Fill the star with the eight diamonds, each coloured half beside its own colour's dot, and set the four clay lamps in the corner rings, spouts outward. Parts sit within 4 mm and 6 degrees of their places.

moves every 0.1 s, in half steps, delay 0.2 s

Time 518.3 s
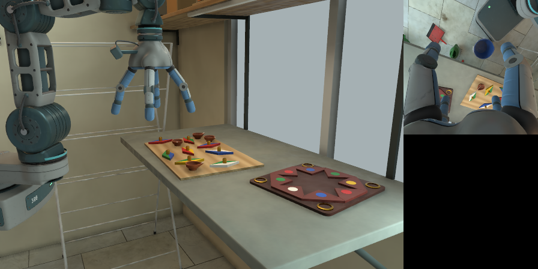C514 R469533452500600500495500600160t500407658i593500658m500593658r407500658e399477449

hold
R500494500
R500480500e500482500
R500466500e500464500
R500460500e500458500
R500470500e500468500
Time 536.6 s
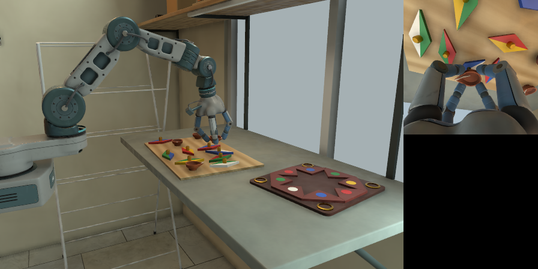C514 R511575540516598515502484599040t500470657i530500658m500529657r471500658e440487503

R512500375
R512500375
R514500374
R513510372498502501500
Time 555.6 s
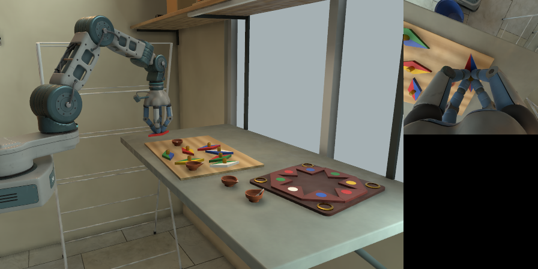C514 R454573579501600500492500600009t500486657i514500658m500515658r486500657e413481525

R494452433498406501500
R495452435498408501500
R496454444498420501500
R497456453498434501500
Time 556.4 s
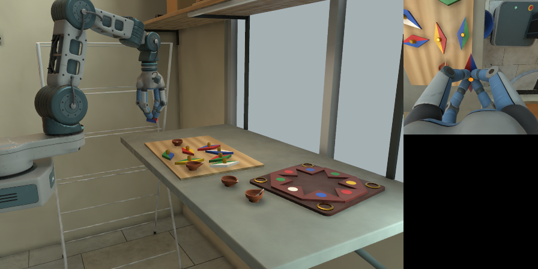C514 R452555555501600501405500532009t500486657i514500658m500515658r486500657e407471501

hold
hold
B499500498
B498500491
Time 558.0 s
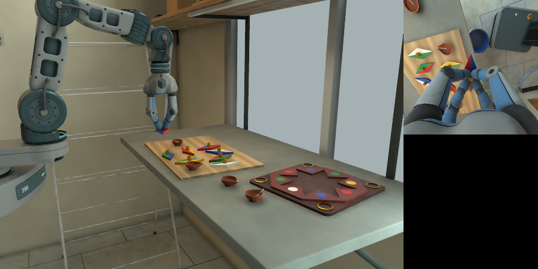C514 R468555504500600500421500561009t500486657i514500658m500515658r486500657e406471472

B481502425
B481501427
B483501432
B485501437
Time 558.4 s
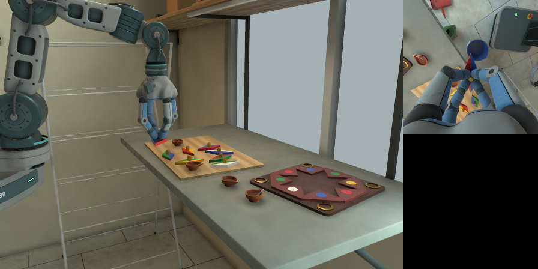C514 R468555472500600500438500578009t500486657i514500658m500515658r486500657e400471455

B486501443
B488501451
R499500503 B490501460
B492501470
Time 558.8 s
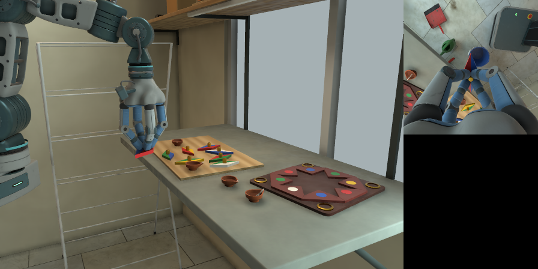C514 R462555446500600500455500589009t500486657i514500658m500515658r486500657e392471443

B495501480
R499498503 B498500489
B502500495
R501500502 B511500493
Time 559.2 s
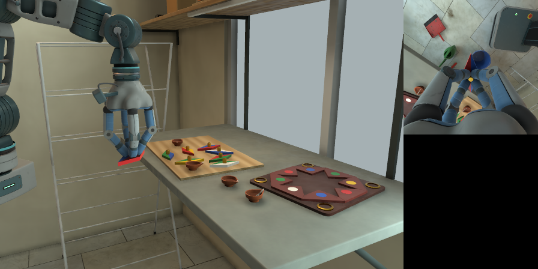C514 R457555434500600500464500593009t500486657i514500658m500515658r486500657e387471438

B523500486
B534500477
B544499469
R500500496 B552498464
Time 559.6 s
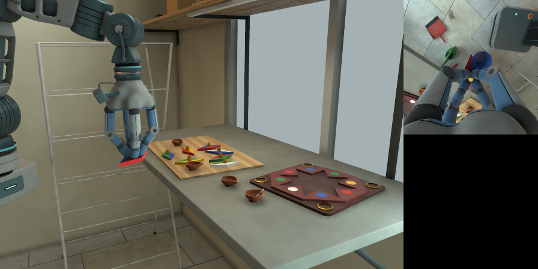C514 R460554430500600500465501594009t500486657i514500658m500515658r486500657e391471435

Ri492499496r507499497 B558498462
B562498462
B564498461
B563497460
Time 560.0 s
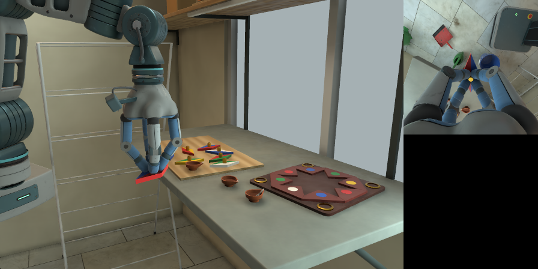C514 R475555403500600500475500597009t500486657i514500658m500515658r486500657e407471416

B560497462
B555498467
B548498473
B539499477
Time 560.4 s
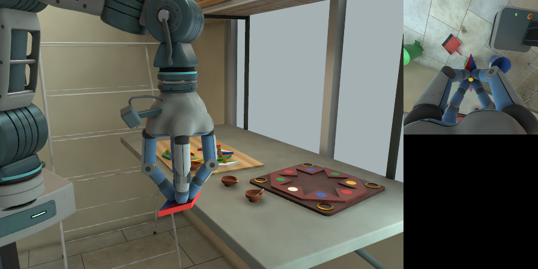C514 R491555369500600500487500599009t500486657i514500658m500515658r486500657e424471390

B528499483
R499498506 B517499491
B507499498
B504499508
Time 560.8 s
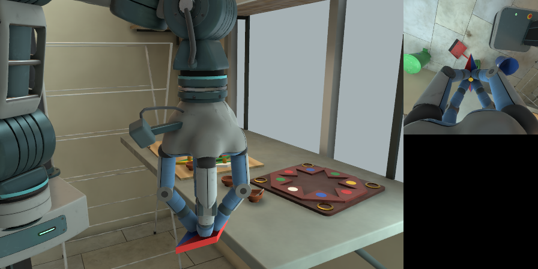C514 R499555347500600500494500600009t500486657i514500658m500515658r486500657e434471373

B507500517
B513500528
B519500537
R501500502 B524500546
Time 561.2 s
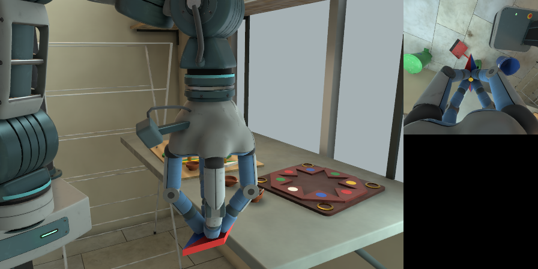C514 R502554348500600500493500600009t500486657i514500658m500515658r486500657e436471372

B528501555
B532502564
R501500502 B535502569
B538502573
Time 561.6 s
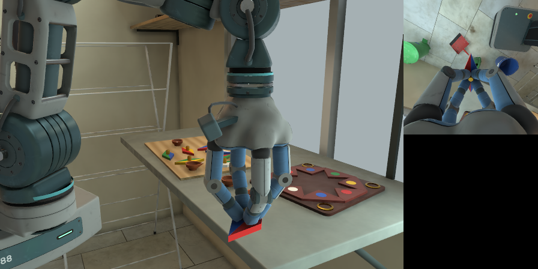C514 R516554357500600500480500598009t500486657i514500658m500515658r486500657e448471373

B540503577
R501500502 B541503581
R501500502500498500500 B542503581
B542503580
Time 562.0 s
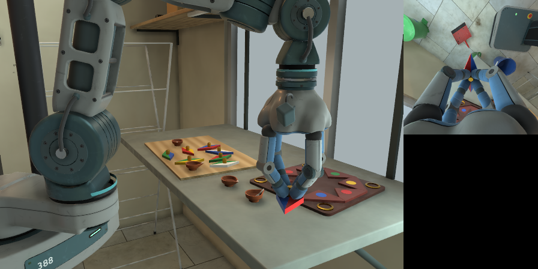C514 R537555378500600500459500591009t500486657i514500658m500515658r486500657e467471378

B541503579
B540503576
B538503572
B535503566
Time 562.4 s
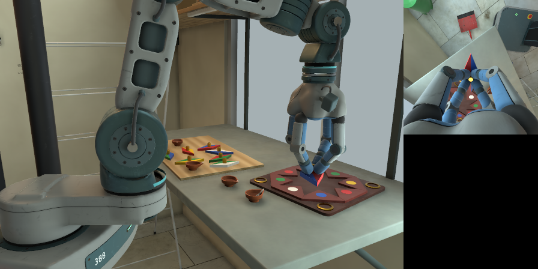C514 R554555406500600500438500578009t500486657i514500658m500515658r486500657e486471389

B532503559
B528502551
B524502542
B519502533
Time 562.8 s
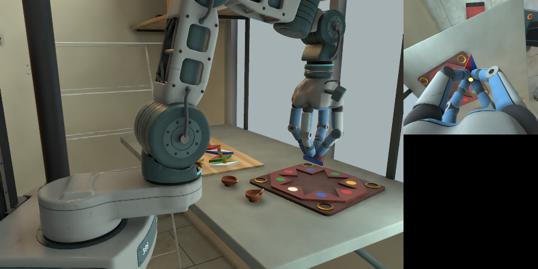C514 R563555433500600500423500563009t500486657i514500658m500515658r486500657e500471402

R499498498 B514501525
B508501515
R500498496502502499500
R501500497
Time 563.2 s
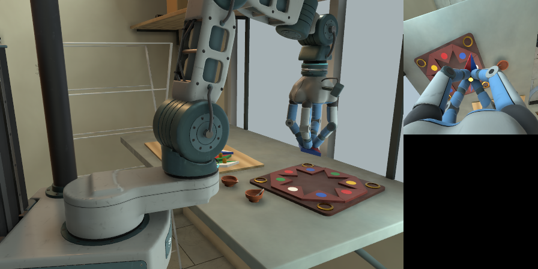C514 R566555448500600500416500554009t500486657i514500658m500515658r486500657e507471410

hold
hold
hold
hold
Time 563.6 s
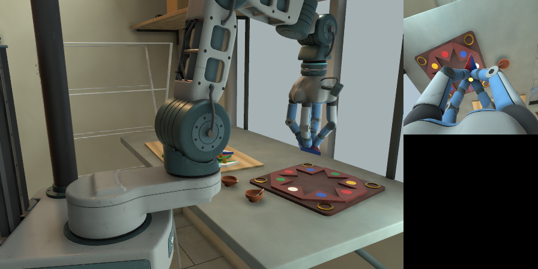C514 R566555448500600500416500554009t500486657i514500658m500515658r486500657e507471411

R507524503 B500500500
R519550507
R536578513
R549590519
